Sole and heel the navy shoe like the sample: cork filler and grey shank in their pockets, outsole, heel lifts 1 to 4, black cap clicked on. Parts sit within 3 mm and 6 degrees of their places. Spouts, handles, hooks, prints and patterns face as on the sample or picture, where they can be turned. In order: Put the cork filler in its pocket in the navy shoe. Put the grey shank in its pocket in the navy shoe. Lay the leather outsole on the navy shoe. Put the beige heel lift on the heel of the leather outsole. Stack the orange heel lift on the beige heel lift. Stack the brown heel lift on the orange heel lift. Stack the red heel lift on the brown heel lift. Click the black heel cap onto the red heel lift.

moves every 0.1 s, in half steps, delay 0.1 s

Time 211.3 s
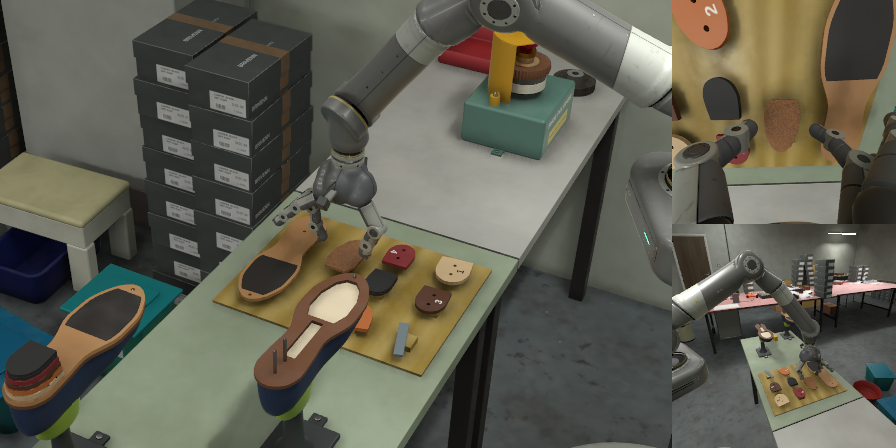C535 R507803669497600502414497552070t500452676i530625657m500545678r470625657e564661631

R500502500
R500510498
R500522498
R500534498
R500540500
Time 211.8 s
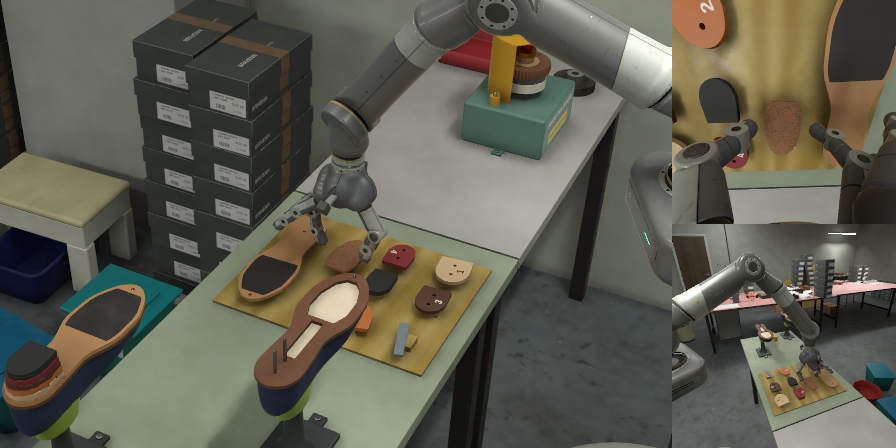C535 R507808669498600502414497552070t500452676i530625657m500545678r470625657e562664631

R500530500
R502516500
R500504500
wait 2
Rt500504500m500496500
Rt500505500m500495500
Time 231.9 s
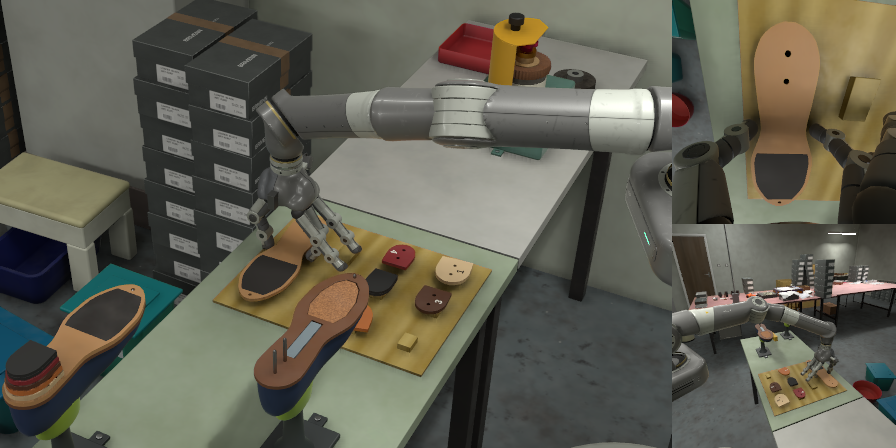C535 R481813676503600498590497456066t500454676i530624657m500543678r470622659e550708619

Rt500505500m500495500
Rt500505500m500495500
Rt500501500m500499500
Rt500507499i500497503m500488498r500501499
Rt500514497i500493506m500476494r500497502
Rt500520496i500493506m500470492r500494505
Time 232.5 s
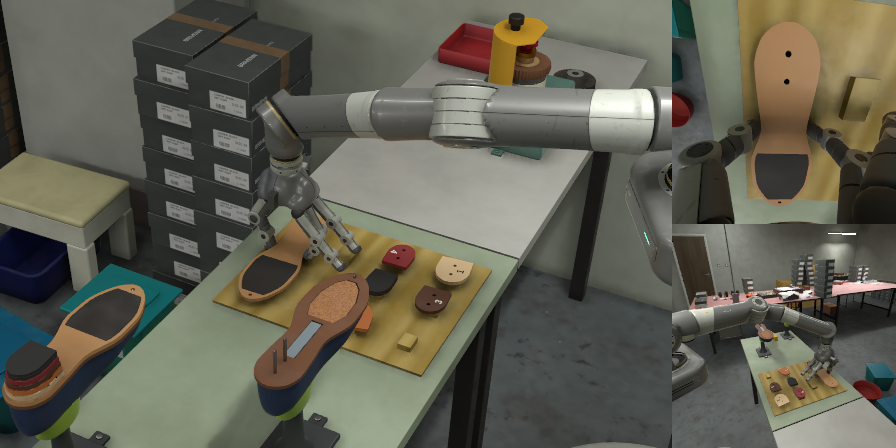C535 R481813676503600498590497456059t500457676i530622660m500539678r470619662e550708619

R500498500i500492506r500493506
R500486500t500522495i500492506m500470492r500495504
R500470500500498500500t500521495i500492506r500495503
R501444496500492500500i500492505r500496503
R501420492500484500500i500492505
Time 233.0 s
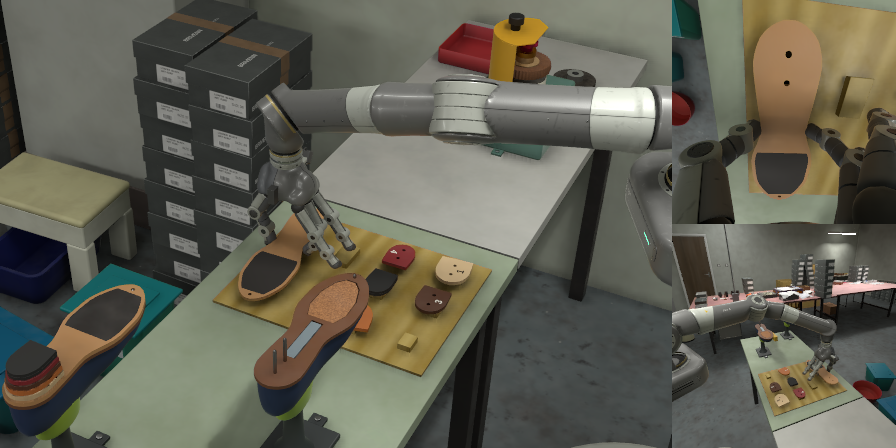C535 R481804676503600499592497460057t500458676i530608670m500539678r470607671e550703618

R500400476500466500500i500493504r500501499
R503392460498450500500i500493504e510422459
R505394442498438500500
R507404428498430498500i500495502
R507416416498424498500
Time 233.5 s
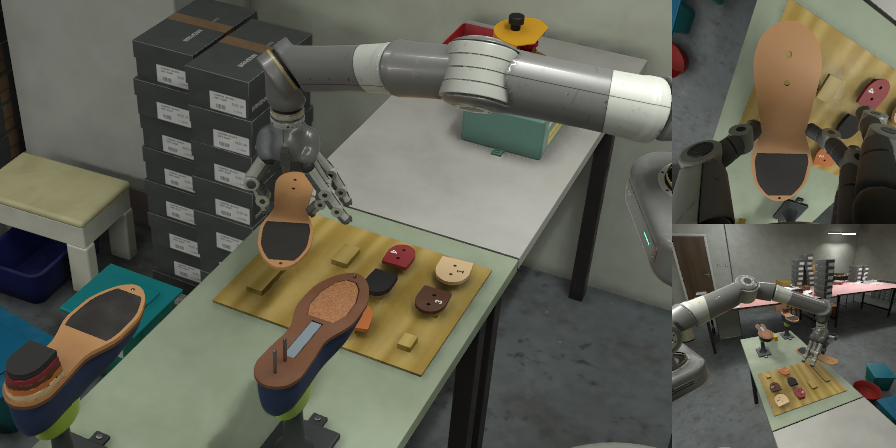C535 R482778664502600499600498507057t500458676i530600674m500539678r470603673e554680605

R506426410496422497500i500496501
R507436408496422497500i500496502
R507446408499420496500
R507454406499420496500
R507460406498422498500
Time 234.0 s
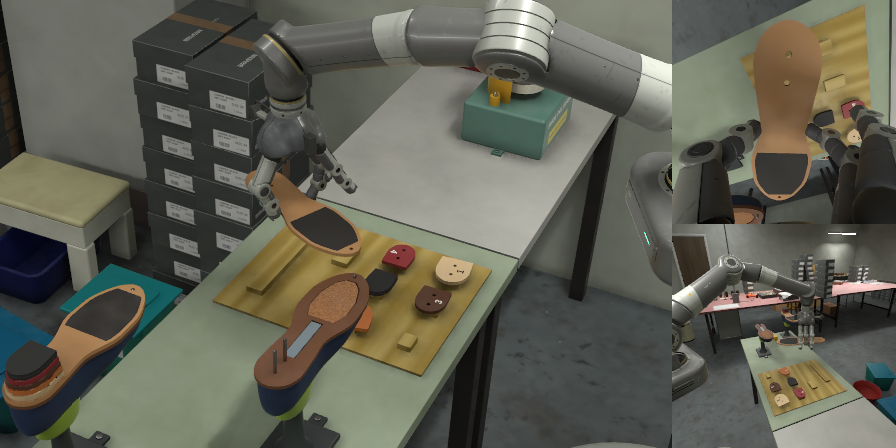C535 R484761636504600501562497579057t500458676i530594677m500539678r470603673e563662593

R507464406498422498500
R507466406499422496500
R508470404499422496500
R508474402499422496500
R509476398499424496500
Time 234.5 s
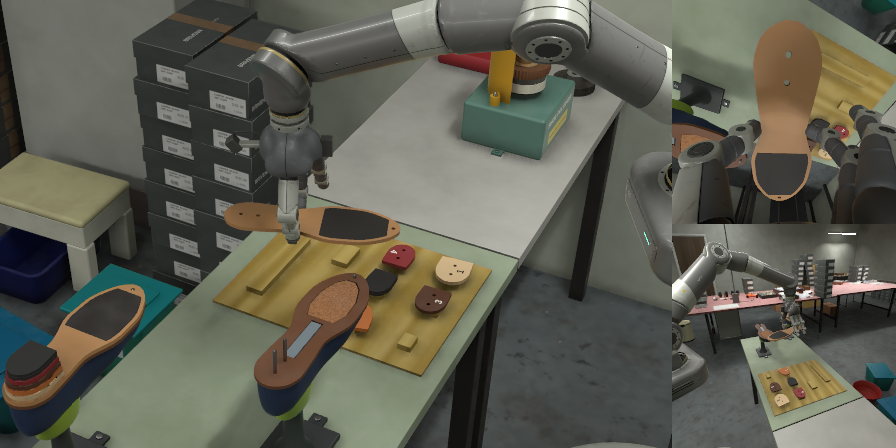C535 R487752609506600504490496599057t500458675i530594677m500539678r470603673e573651585

R507478394499424496500
R508480388501424496500
R509482384500426498500
R512488382500430498500e523494462
R512492382500436498500
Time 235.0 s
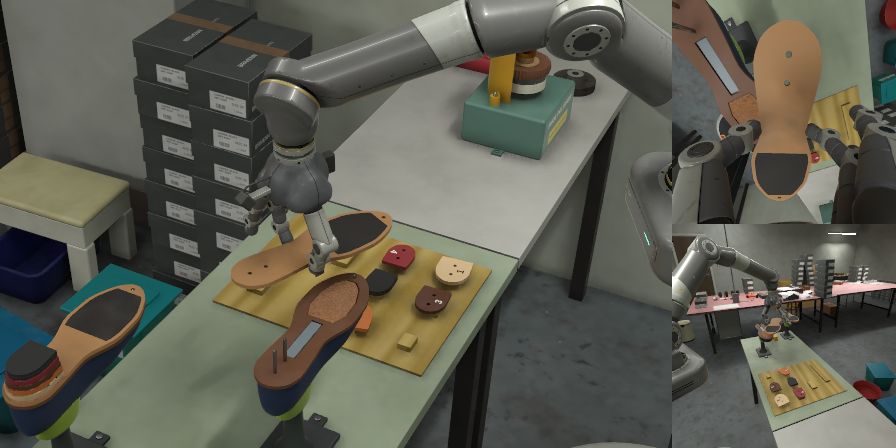C535 R489748581504600508432497573057t500458675i530594677m500539678r470603673e580647577

R510498392500448498500
R506504410500460498500
R506510436500476500500
R503512464500490500500
R503508484
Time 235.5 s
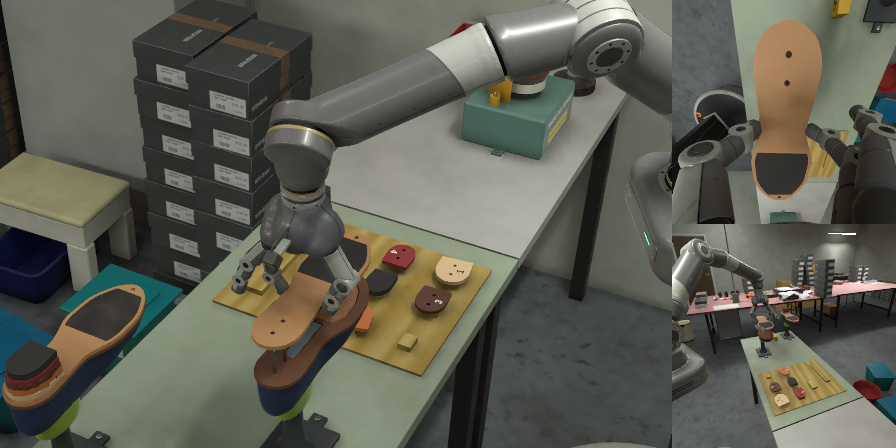C535 R491750559502599510412497547057t500458676i530594677m500539678r470603673e582649570

R501502496498500500500
hold
hold
hold
hold
R500500502
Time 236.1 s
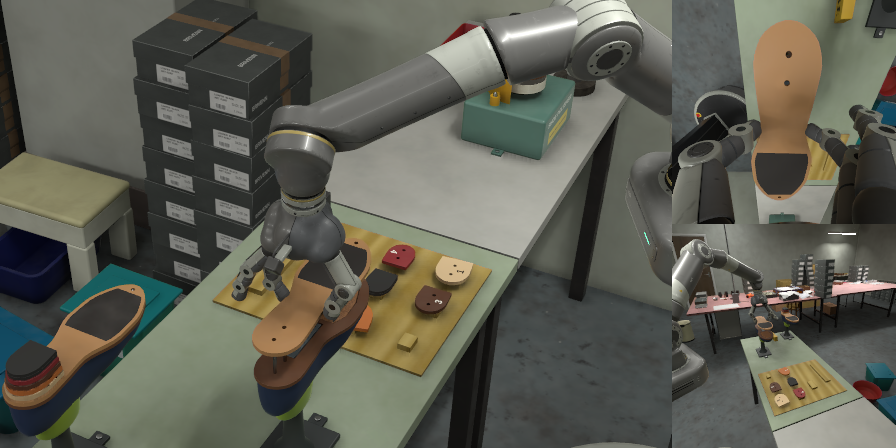C535 R491750559502600509412497547057t500458676i530594677m500539678r470603673e581649570

hold
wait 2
R500504498504498501500
R500508498504498499500
R500510498
R500510500502500498500
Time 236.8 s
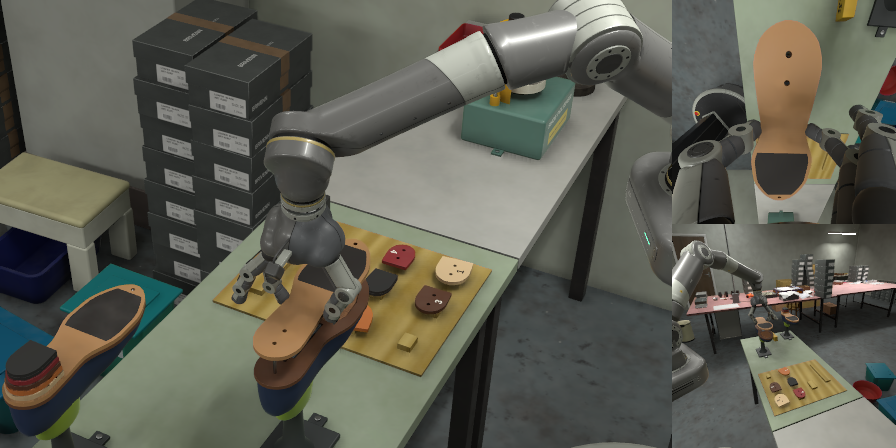C535 R491752558502599511411497546057t500458676i530594677m500539678r470603673e581651569

R502510500
R500512500
R500516500
R500522502
R500528502
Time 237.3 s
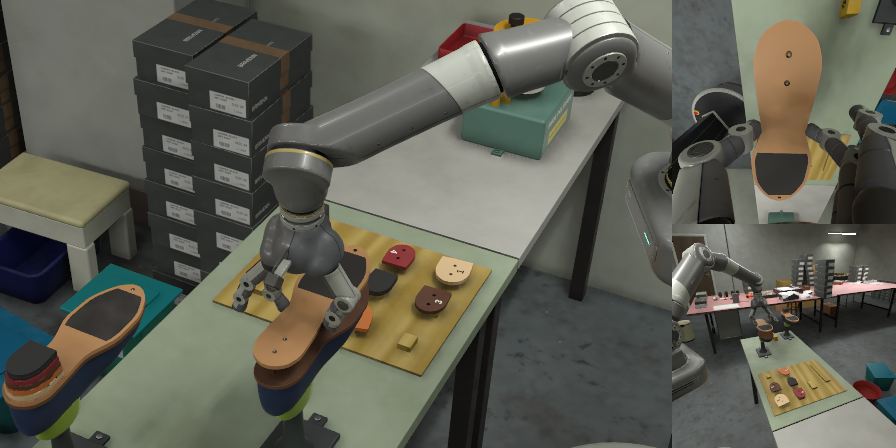C535 R491756559503599512411497546057t500458676i530594677m500539678r470603673e580653568

R500530500498500502500
R502530500495500503500
R502526502493500505500
R502518502493500503500
R502510500496500501500
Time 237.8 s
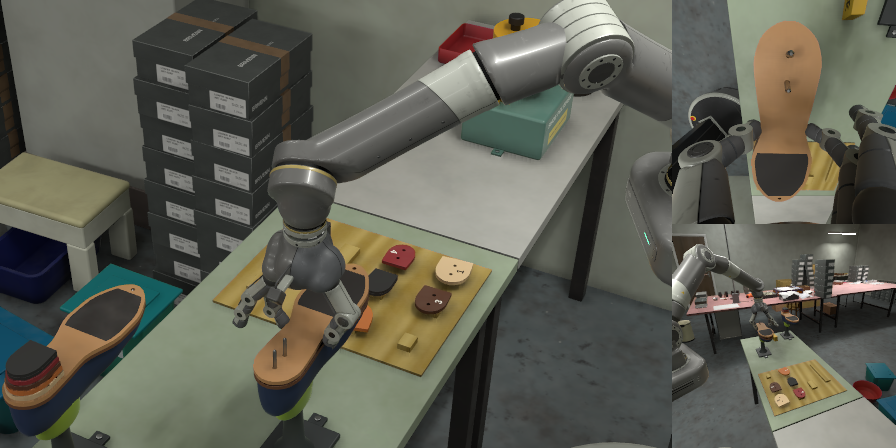C535 R491764559501600507411497546057t500458675i530594677m500539678r470603673e579653569

R500504500
hold
hold
Rt500515497m500477495r500504498
Rt500505499m500492499r500501499
R500498500t500499500m500501500r500499500
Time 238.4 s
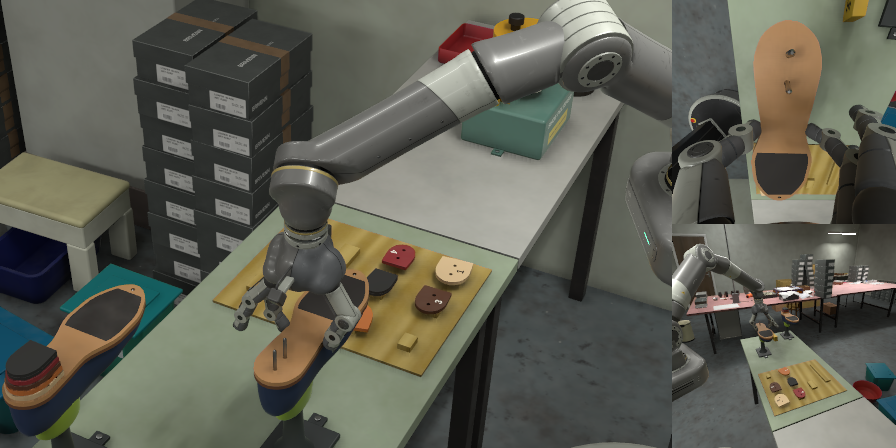C535 R491764559500600507411497546059t500458676i530594677m500540678r470604673e579653569

R500496500t500498500m500502500r500499501
R500488500t500497500m500503500
R501474504t500496500m500503500
R509450516t500491500i500515492m500508500r500510493
R523436531t500493500i500520488m500507500r500515489
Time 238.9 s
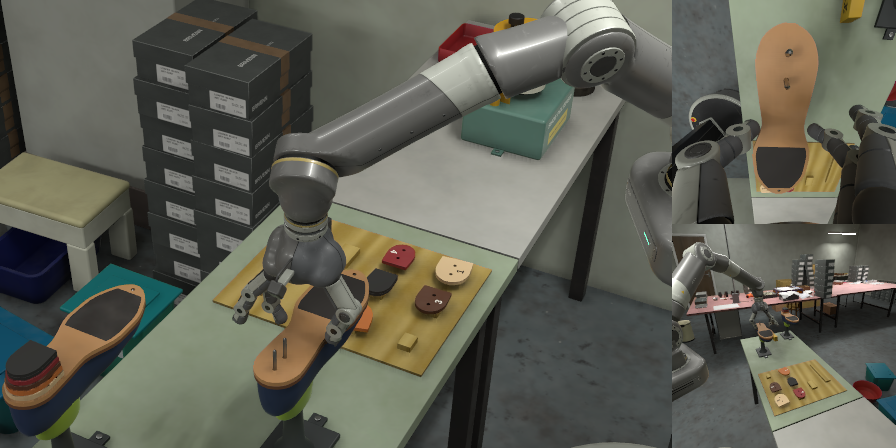C535 R492758560500600507411497546069t500453676i530598675m500545678r470606672e581649570

R542444559500498500500t500496500i500520487r500514490
R557466586500496500500i500515489r500511491
R565490599498498500500i500510493r500507494
R566510604498498500500i500507495r500505495
R567524600i500504497
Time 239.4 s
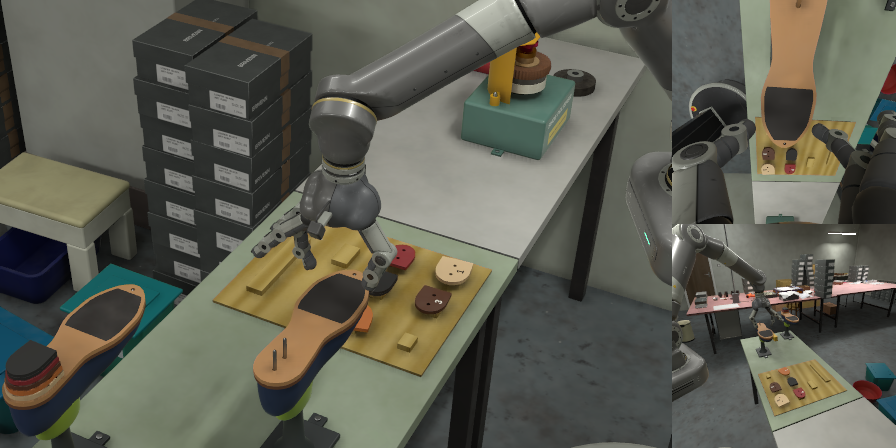C535 R507751583499600506410496544077t500449676i530622659m500549678r470623659e593632582

R565532597500498500500i500502498
R564538595500496500500r500501499e516478533
R563542597498496500500i500501499e510484534
R562546595
R560548592500498500500
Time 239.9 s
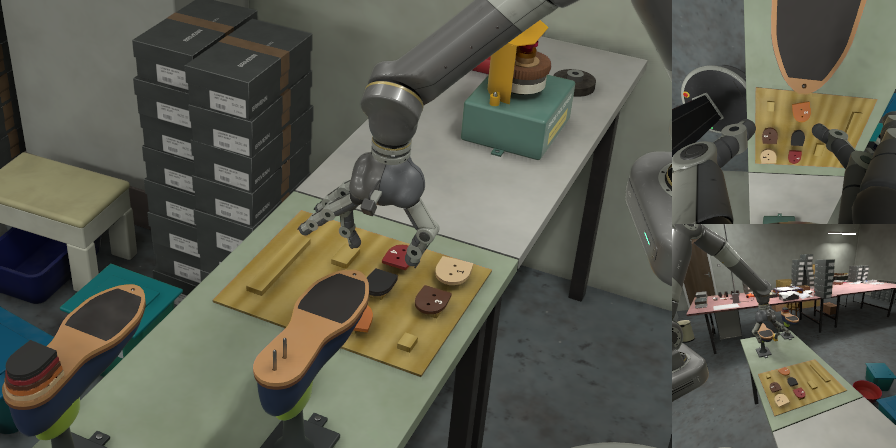C535 R526763612498600504409497541077t500449676i530625657m500549678r470624657e597626593

R561550590500496500500
R561554590498496500500
R561558590
R559560590498498500500
R557562586500496500500
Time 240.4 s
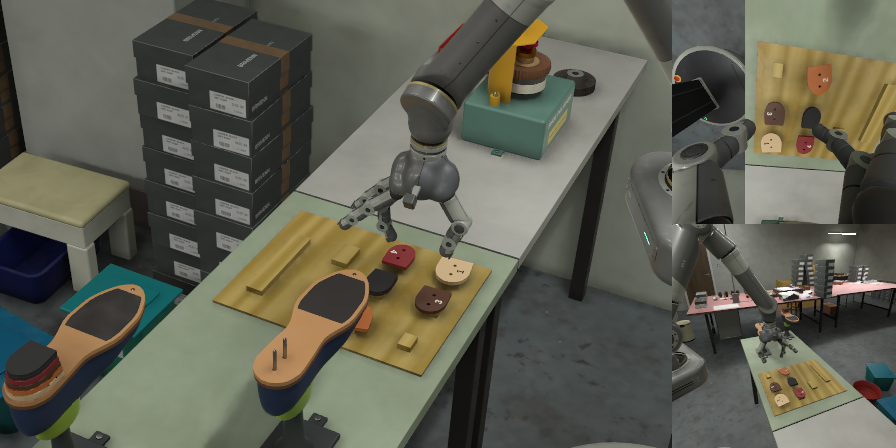C535 R541777634498600502408497539077t500449676i530625657m500549678r470624657e593627607

R557564586500496502500
R556570583
R553572579
R545570567498498500500
R533564553
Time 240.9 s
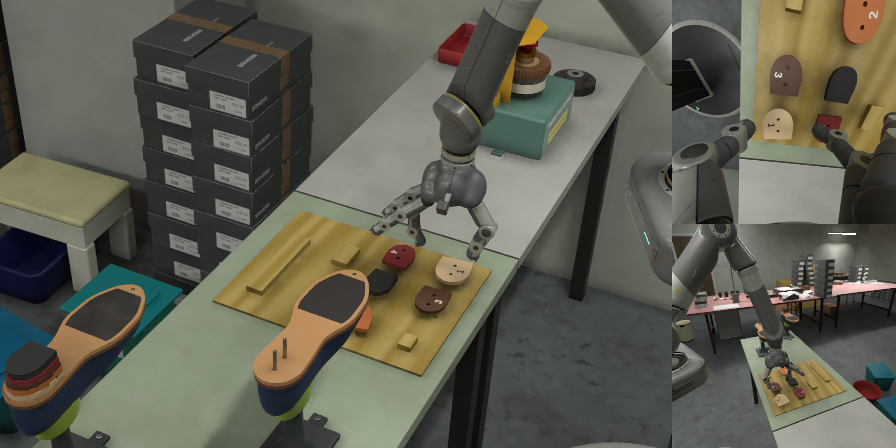C535 R556797656498600501407497536077t500449676i530625657m500549678r470624657e585636632

R521550532
R512534514
R505518505
R500506500
hold
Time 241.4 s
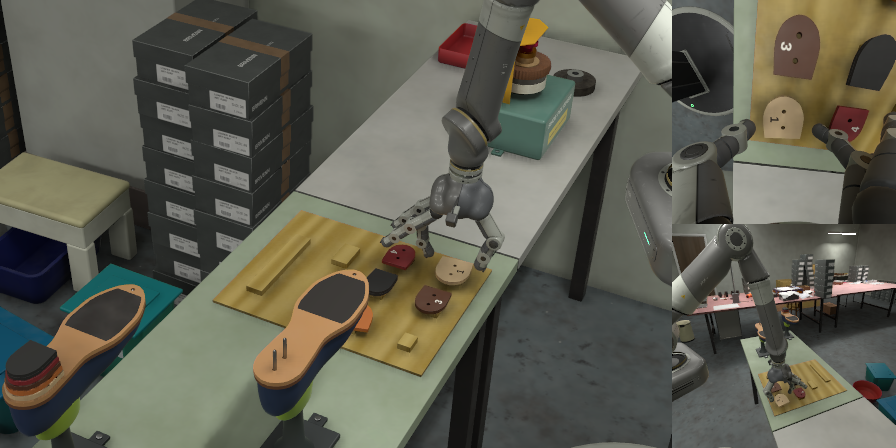C535 R559805661497600501407497536077t500449676i530625657m500549678r470624657e582642641

R500500500
hold
hold
R500508500
R500516500
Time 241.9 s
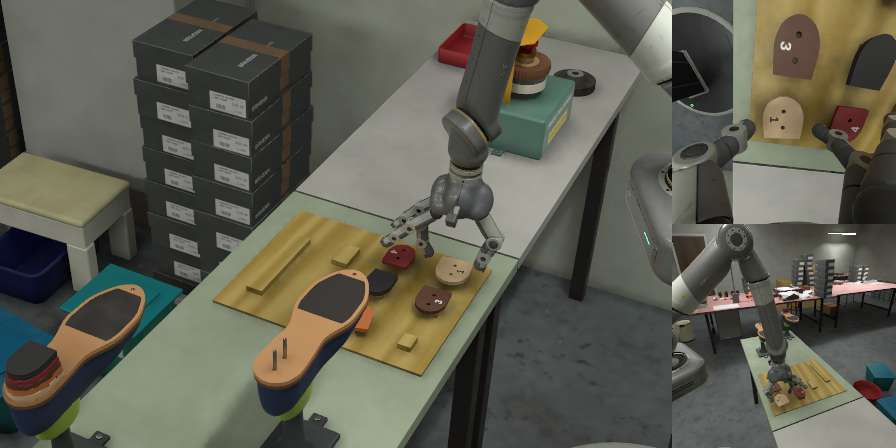C535 R559807661497600501407497536077t500449676i530625657m500549678r470624657e582642641

R500524500
R500528500
R500522500
R500512500
hold
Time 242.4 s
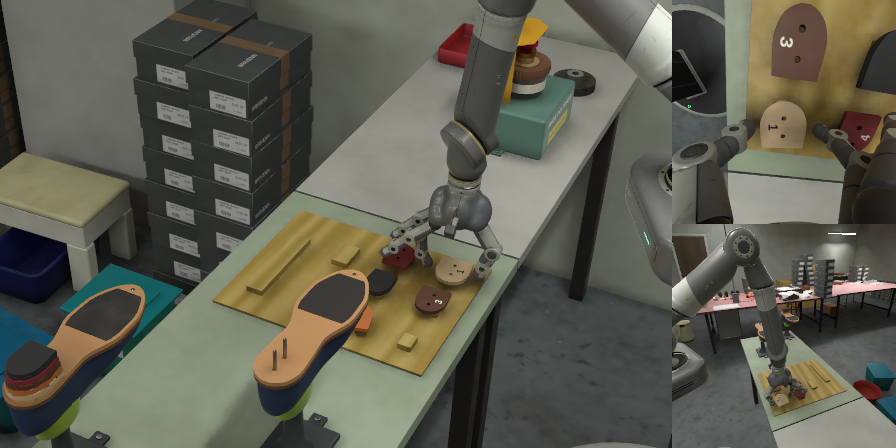C535 R559812661497600501407497536077t500449676i530625657m500549678r470624657e579647645

hold
hold
Rt500505500m500495500
hold
Rt500505500m500495500
Rt500505500m500495500
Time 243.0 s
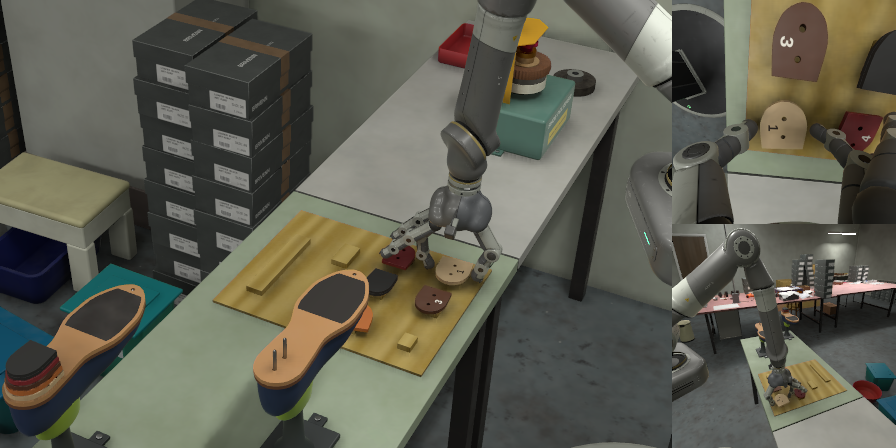C535 R559812661497600501407497536069t500453676i530625657m500545678r470624657e579647645

Rt500505500m500495500
Rt500505500m500495500
Rt500505500m500495500
Rt500501500m500497500
Rt500504499i500496504m500492498r500497503
Rt500507499i500493506m500487498r500494505
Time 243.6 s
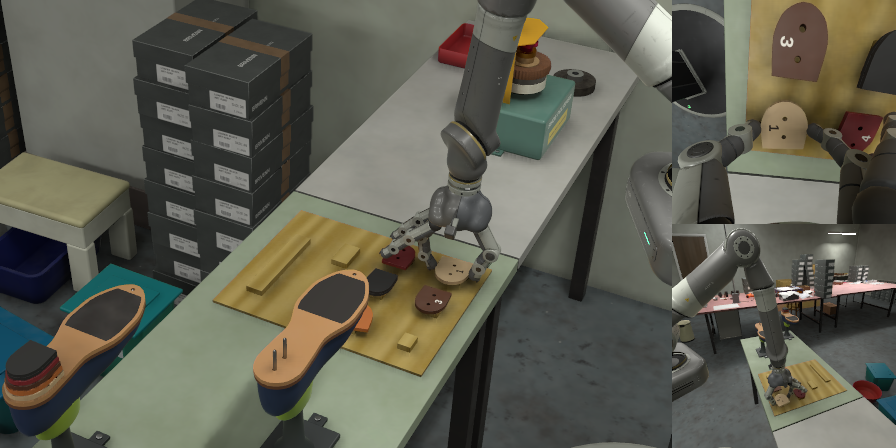C535 R559812661497600501407497536061t500457676i530624657m500541678r470624657e579647645

R500494500i500493506m500488498r500492506
R500482500t500509499i500492506m500487498r500492506
R500458498i500492506m500488498r500492506
R497432495i500492506r500492505
R491412484i500492505r500492505
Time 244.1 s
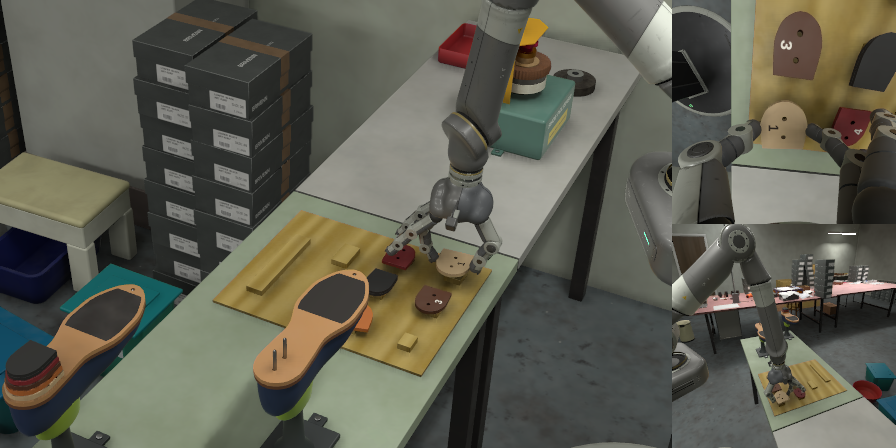C535 R558800660497600501407497536059t500458676i530611668m500540678r470610668e583640639

R481400468500502500500i500492505r500492505
R468398453i500493504r500493504
R460404440500502498500i500493504r500492504
R454414429500502498500r500493504
R447424421500502498500i500495502r500495503
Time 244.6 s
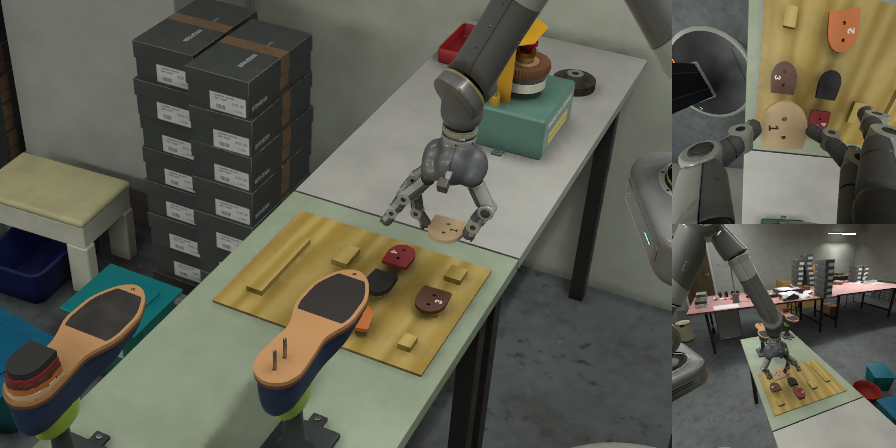C535 R548774645497600501408496538059t500458676i530600674m500540678r470599674e597624617

R443432414500502500500r500495503
R441440410500502500500i500497501
R439446410500504500500i500496501
R440452408
R438458405498502500500
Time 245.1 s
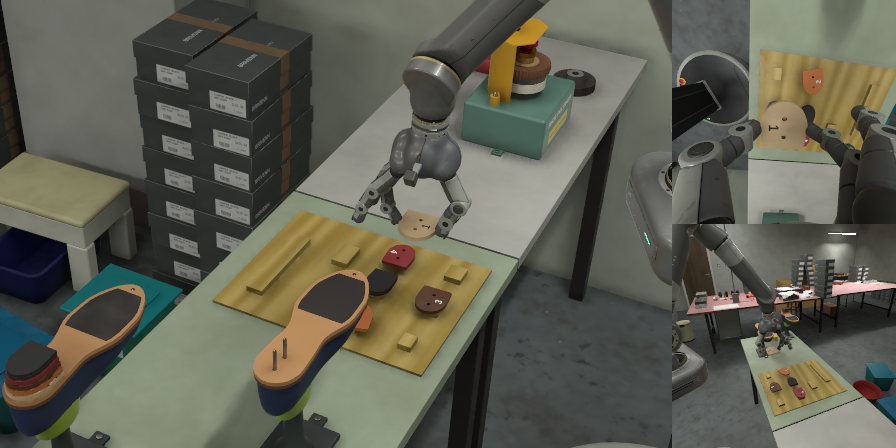C535 R534760622497600502409496540059t500458676i530594676m500540678r470595676e603621603

R437464403498502500500
R437468403500502500500
R437472401500504500500e480520454
R437474401e474524453
R435478401498502500500
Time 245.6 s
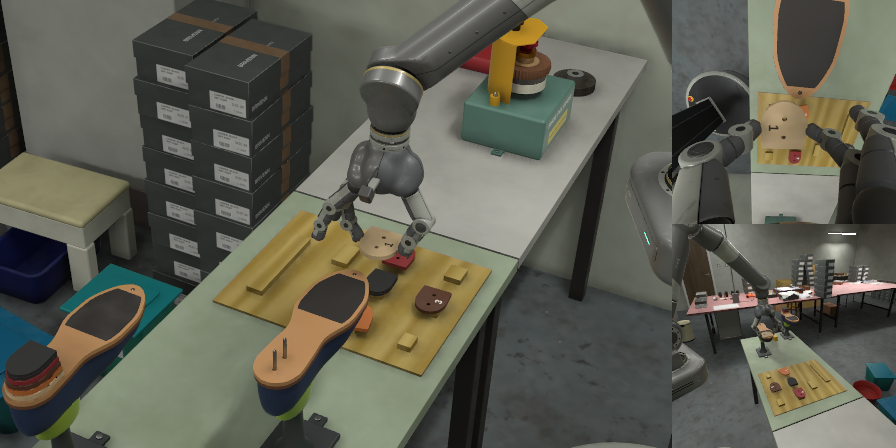C535 R514750592498600502410497543059t500458676i530594676m500540678r470595676e599625591

R435482401
R435486401500502502500
R435488399500504502500
R436492397
R433496398
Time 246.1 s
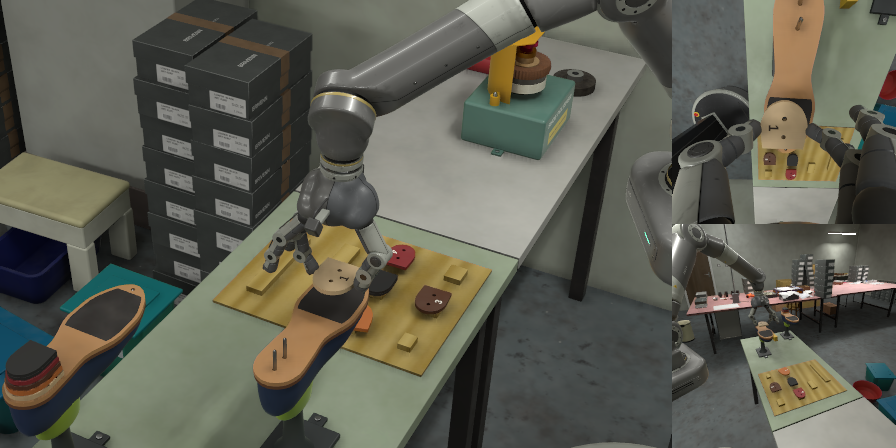C535 R498747567498600502411497545059t500458676i530594676m500540678r470595676e588637579

R433500400500502502500
R439504410
R451508424
R463510444498500502500
R478512467
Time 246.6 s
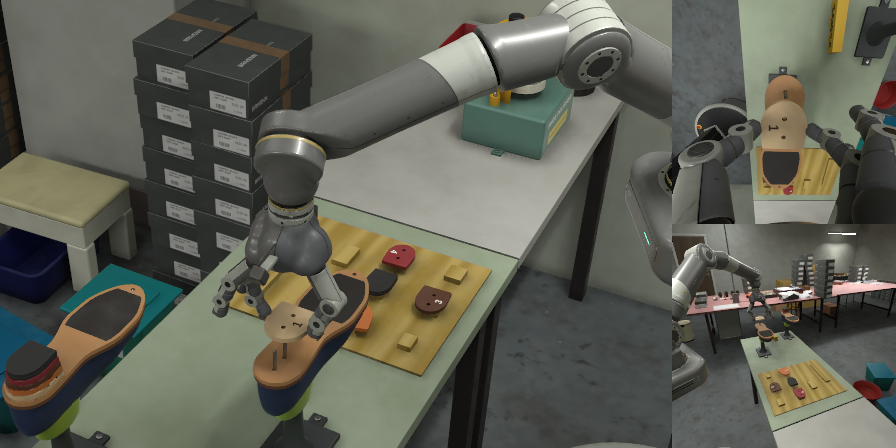C535 R483749544498600502411497546059t500458676i530594676m500540678r470595676e577655569

R490508486
hold
hold
R500500502
hold
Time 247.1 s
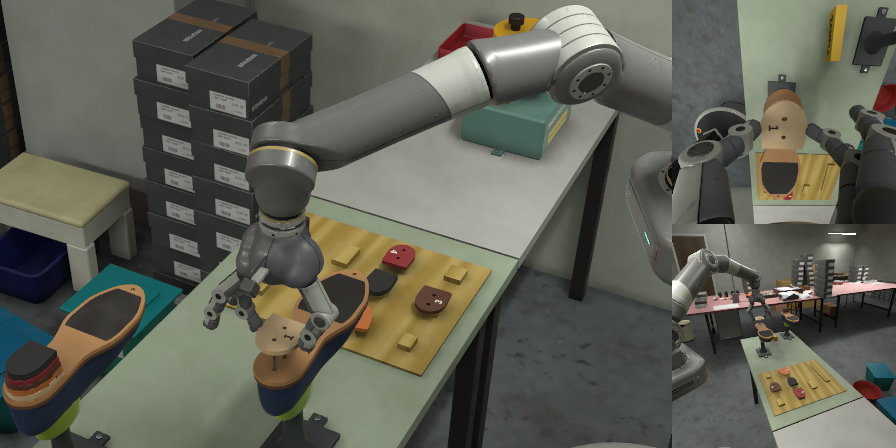C535 R482750542497600502411497546059t500458676i530594676m500540678r470595676e576657569

hold
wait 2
R500504500
R500508500500500498500
R500510500
R500512500
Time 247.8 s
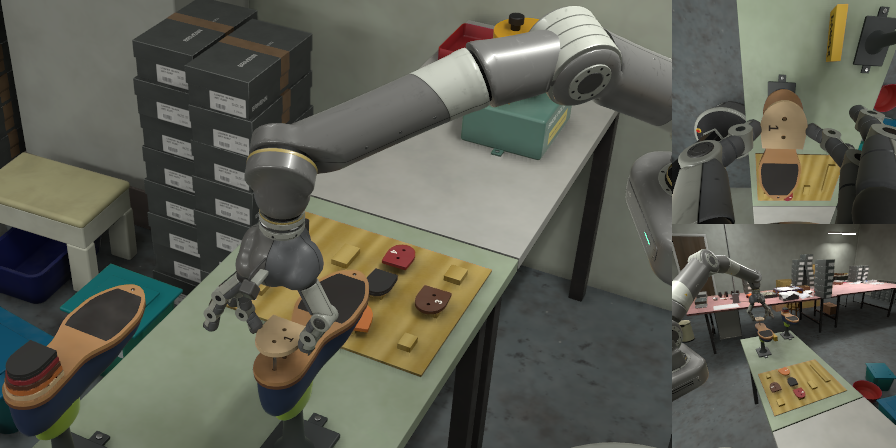C535 R482752542498600502411498546059t500458676i530594676m500540678r470595676e575658568

R500512500
R500512500
R500520500
R502528502
R500530502
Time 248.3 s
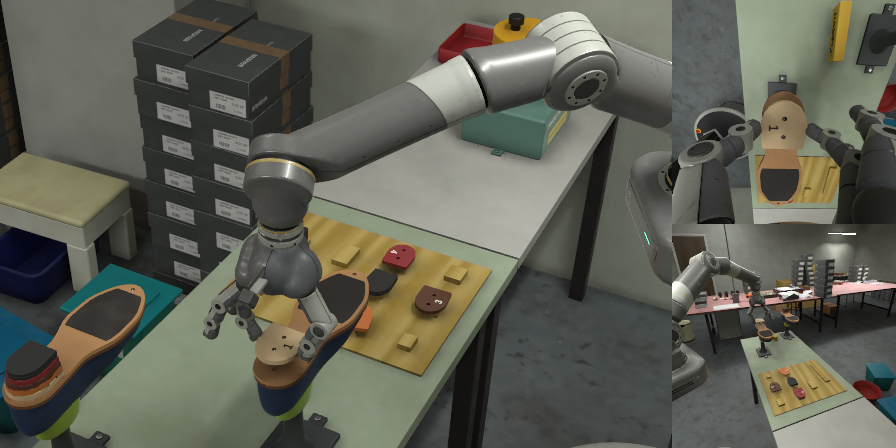C535 R482756542498600502411498546059t500458676i530594676m500540678r470595676e574660568

R500526500
R500520500
R500512500
hold
hold
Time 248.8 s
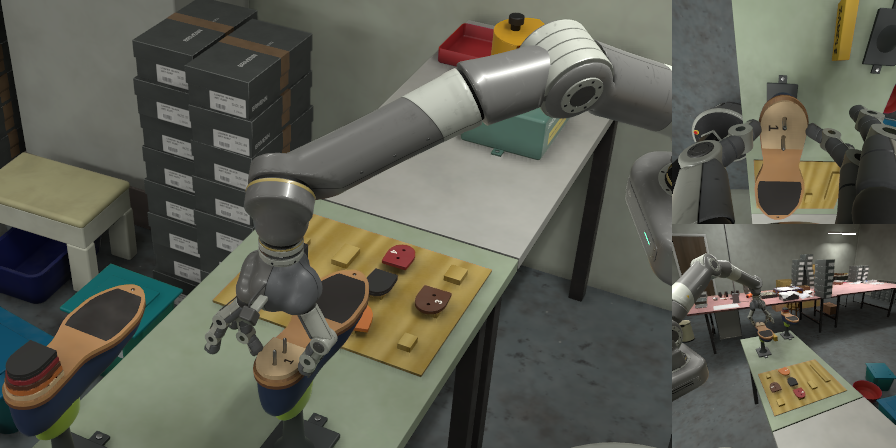C535 R482761542498600502411498546059t500458676i530594676m500540678r470595676e573662568

Rt500506499m500491499
Rt500502500m500497500
R500498500t500499500m500501500
R500496500t500498500m500502500
R500488500t500497500m500503500
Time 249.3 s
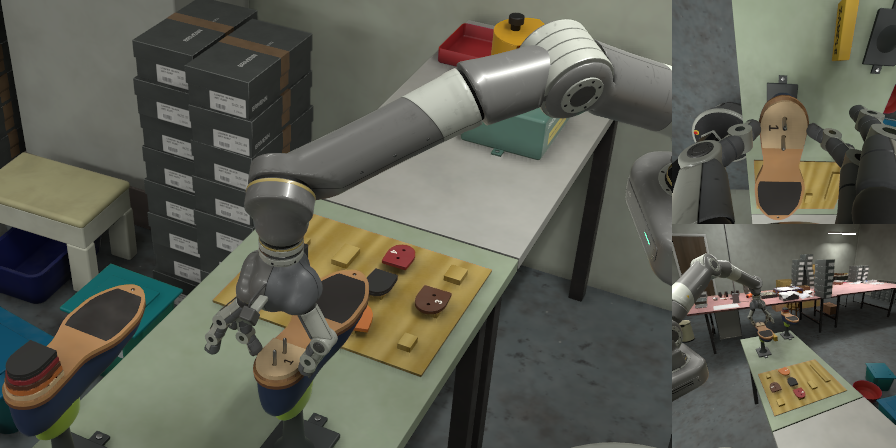C535 R482761542498600502411498546063t500456676i530594676m500542678r470595676e573662568

R502474502t500496500m500504500
R505452515500504500500t500494500i500513493m500505500r500515492
R512440533500510500500t500496500i500522488r500520489
R524450567500528500500r500519488
R534468600500548500500i500513492r500515489
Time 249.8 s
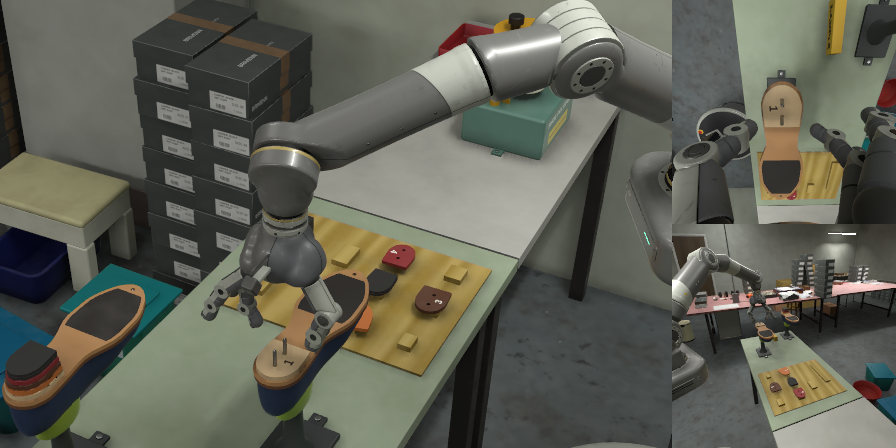C535 R485750550498600502417497556072t500451676i530613666m500547678r470613666e578652571

R540482615500560500500t500499500i500511492r500511491e538442523
R542490615500568500500i500508493e533454518
R541496611500576498500r500504497e528464515
R537498608500578498500i500502498
R535502606500578498500i500505496
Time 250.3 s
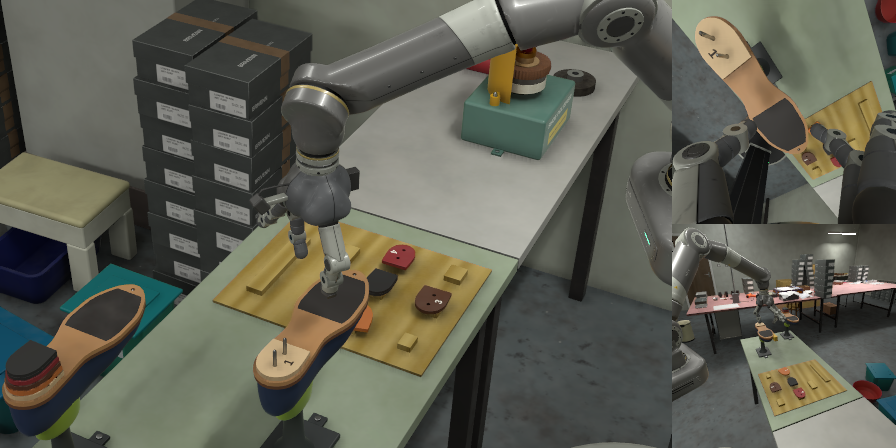C535 R496747581499600502470498595073t500450676i530620661m500547678r470625657e587639577

R536506602502578498500i500505496
R535512596502578498500
R532516593502578500500
R532526591502578500500i500501499
R530538589500578498500
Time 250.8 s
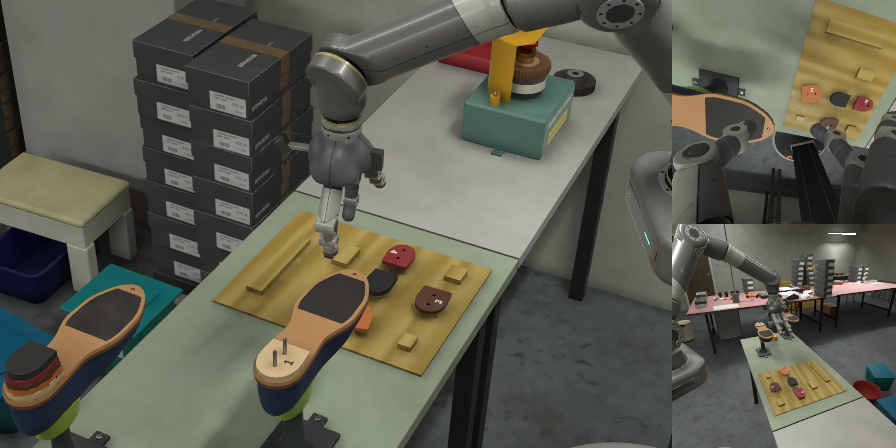C535 R506752610501600502551498586074t500450676i530623658m500547678r470625657e588637579

R528554578500578498500
R524572569502578500500
R517590552502578500500
R512604535502578500500
R506614521502576500500
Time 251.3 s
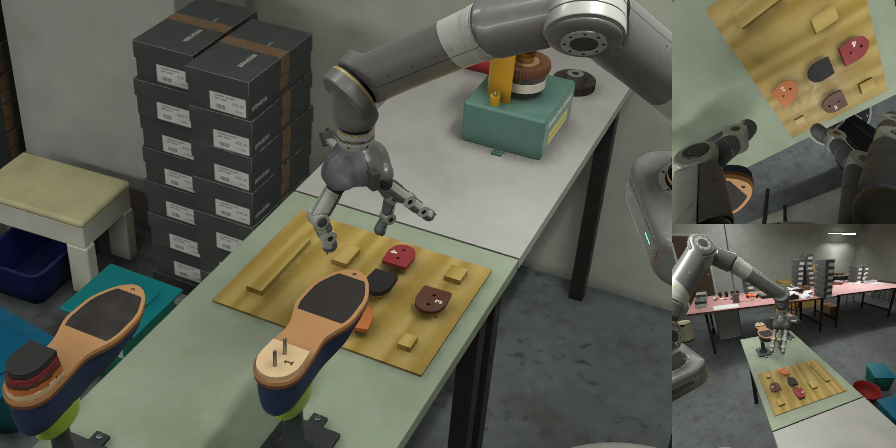C535 R511773625503600501594497534074t500450676i530623658m500547678r470624657e577650577

R504618511500570500500
R503614505500560500500
R502604502502548500500e465584481
R500580500502530502500e476564487
R500554498500516502500
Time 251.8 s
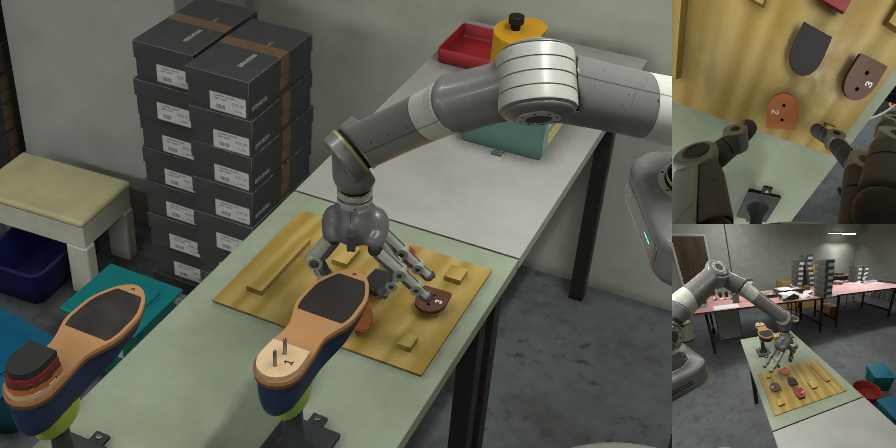C535 R512802627504600500598496482074t500450676i530623658m500547678r470624657e566672572

R500526500
R500510500
R500502498500500500500
hold
hold
